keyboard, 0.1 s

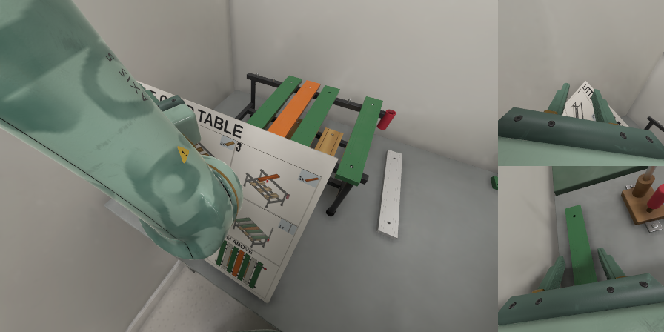R 776 432 238, 60 73 -33, -50 2 -86, 62. L -178 165 253, -62 -1 79, 79 -1 62, 43. Base. Camera 458, 0 78 63, 100 0 0

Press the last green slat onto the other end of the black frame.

R> f4 w1
